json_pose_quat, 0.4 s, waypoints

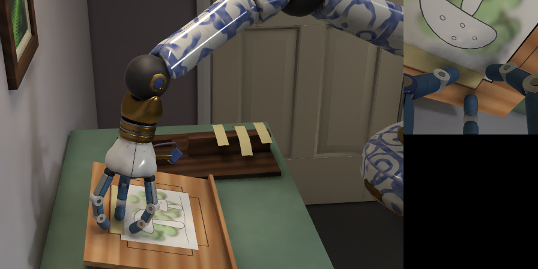R 723 32 883, 26 11 -96, 16 97 16, 37, tips 0 -23 145, 24 14 147, -24 14 147. Camera 864 928 1472, -28 -86 -43, -95 31 -1
{"arm": {"position": [0.723, 0.032, 0.883], "rotation": [0.127, 0.092, 0.985, 0.069], "gripper": 0.037, "thumb": [0.000, -0.023, 0.145], "index": [0.024, 0.014, 0.147], "middle": [-0.024, 0.014, 0.147]}}

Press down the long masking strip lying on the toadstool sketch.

{"arm": {"position": [0.716, -0.007, 0.880], "rotation": [0.126, 0.092, 0.985, 0.069], "gripper": 0.043, "thumb": [0.000, -0.034, 0.149], "index": [0.024, 0.014, 0.146]}}
